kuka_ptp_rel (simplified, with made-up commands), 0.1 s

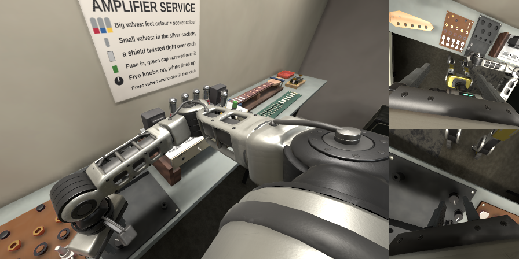R joints 72 22 -94 112 71 -86 -120, 334 -28 42, 0 0 -100, -52 86 0, 40. L joints 165 9 -145 56 163 -115 25, 373 155 578, 0 0 -100, 0 -100 0, 110. Torso joints 485. Base. Head -48 38. Camera 98 -64 497, 53 -59 -61, -74 -67 0

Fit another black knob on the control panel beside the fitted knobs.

R: PTP_REL {A1 -0.39, A2 -0.01, A3 -0.33, A4 -0.34, A5 -0.49, A6 0.39, A7 -0.18}
